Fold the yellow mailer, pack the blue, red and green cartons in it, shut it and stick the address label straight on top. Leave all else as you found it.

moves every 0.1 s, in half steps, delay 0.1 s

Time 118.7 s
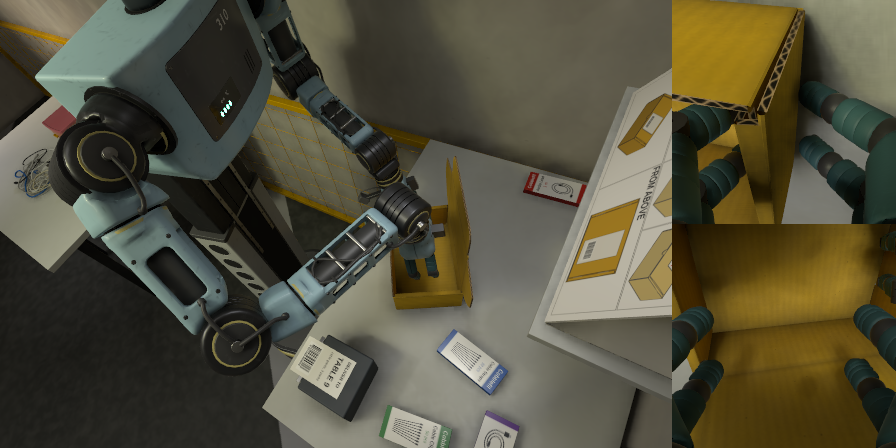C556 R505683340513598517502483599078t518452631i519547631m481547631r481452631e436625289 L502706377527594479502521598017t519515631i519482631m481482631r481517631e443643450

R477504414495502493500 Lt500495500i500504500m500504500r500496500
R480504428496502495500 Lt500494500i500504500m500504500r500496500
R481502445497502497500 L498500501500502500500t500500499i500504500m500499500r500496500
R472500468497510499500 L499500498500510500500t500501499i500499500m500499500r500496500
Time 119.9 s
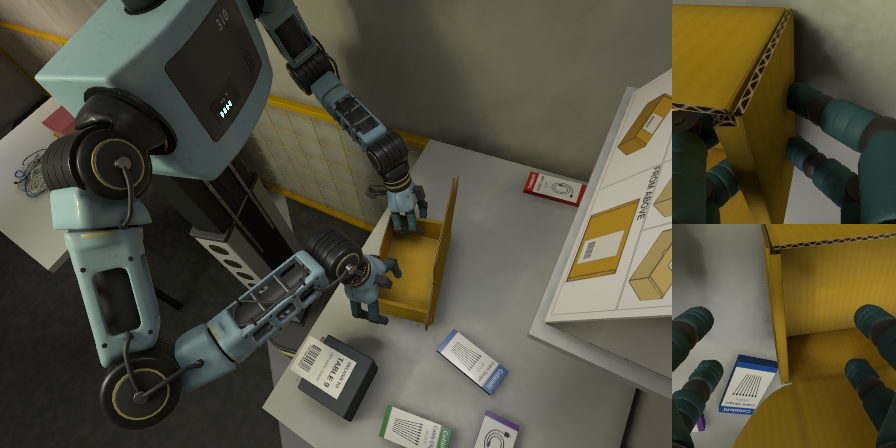C556 R481684322522597506540486591079t518452631i519548631m481547631r481452631e410618273 L503706371517594471539520590003t519507629i519488630m481488630r481507630e453642451

R436498508501540502500 L501498470498540501500
R445498509500534500500 L500498472500534500500
R456500509500528500500 L501498476500528500500t500482489i500532479m500531480r500471480
R472500507498518501500 L500498485498518501500t500493497i500512495m500512495r500489495
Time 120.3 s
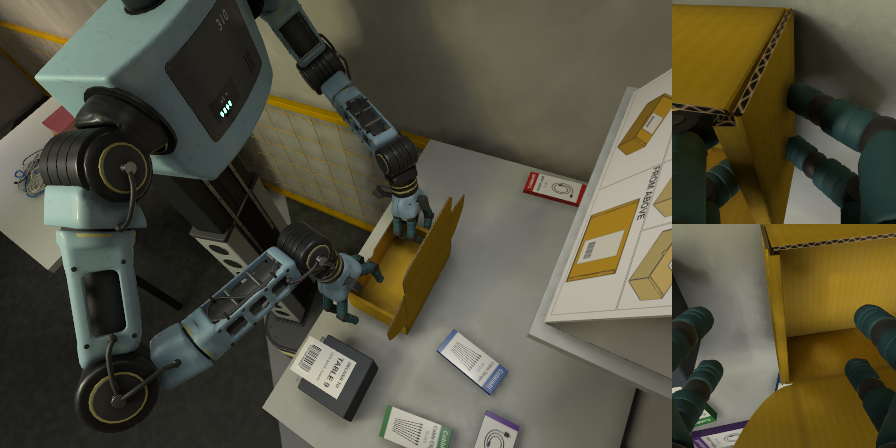C556 R470683323523597501560485579079t518452631i519548631m481547631r481452631e403616272 L504706365510594468559520578003t519507629i519488630m481488630r481507630e460641449

Lt500501500i500499500m500499500r500501500
Lt500503500i500497500m500497500r500503500
Lt500505500i500495500m500495500r500504500
Lt500516501i500486500m500485500r500517500
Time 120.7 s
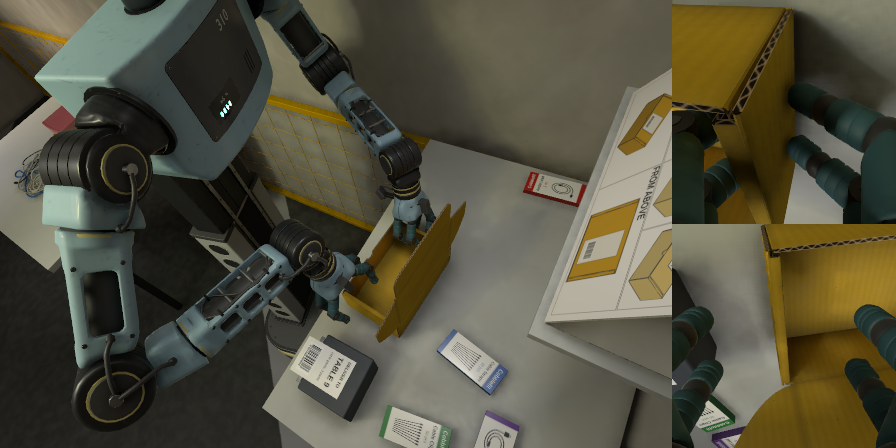C556 R468684323522598499565486575079t518452631i519548631m481547631r481452631e401617273 L504706364508594467564521574009t519510629i519485631m481485630r481510630e462641448

Lt500516501r500517500
Lt500511501i500492500m500492500r500513500
Lm500498500r500506500
Lt500501501r500502501
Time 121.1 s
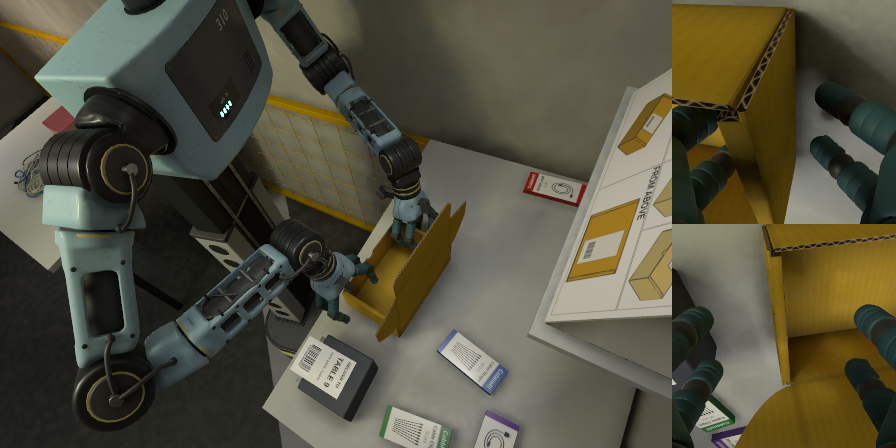C556 R468684323522598499564486575079t518452631i519548631m481547631r481452631e401617273 L504706364508594467564521574036t519525630i519474631m481473631r481526630e462641448

Lt500501501
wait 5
L499500503
hold
hold
R488498468500502506500 L499468503t500512500i500488500m500488500r500512500
R476498434501502513500 L499434503t500522500i500478500m500479500r500521500
R464500398502504516500 L502398506i500480500e508496514
